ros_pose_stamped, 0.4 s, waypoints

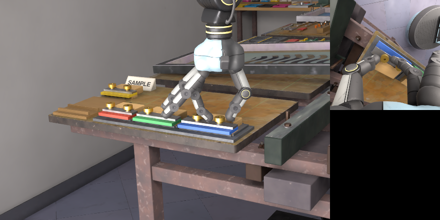R 688 -111 57, -3 1 -100, -97 25 3, 27, tips 0 -26 176, 30 123 159, 0 24 178, -30 124 157. Base. Camera 295 -1281 431, 21 94 -28, 97 -24 -6
pose: {position: {x: 0.6883, y: -0.1105, z: 0.0571}, orientation: {x: 0.612, y: -0.790, z: -0.013, w: 0.006}}
gripper: {position: 0.0269}
thumb: {thumb_x: 0.0000, thumb_y: -0.0262, thumb_z: 0.1762}
index: {index_x: 0.0303, index_y: 0.1227, index_z: 0.1588}
middle: {middle_x: 0.0000, middle_y: 0.0239, middle_z: 0.1784}
ring: {ring_x: -0.0303, ring_y: 0.1244, ring_z: 0.1570}
base: {forward: 0.0000, left: 0.0000, turn_left: 0.000}

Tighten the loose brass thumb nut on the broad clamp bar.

pose: {position: {x: 0.6888, y: -0.1105, z: 0.0580}, orientation: {x: 0.572, y: -0.820, z: -0.013, w: 0.005}}
gripper: {position: 0.0060}
thumb: {thumb_x: 0.0000, thumb_y: -0.0202, thumb_z: 0.1762}
index: {index_x: 0.0303, index_y: 0.1252, index_z: 0.1564}
middle: {middle_x: 0.0000, middle_y: 0.0179, middle_z: 0.1784}
ring: {ring_x: -0.0303, ring_y: 0.1247, ring_z: 0.1571}
base: {forward: 0.0001, left: 0.0000, turn_left: 0.000}
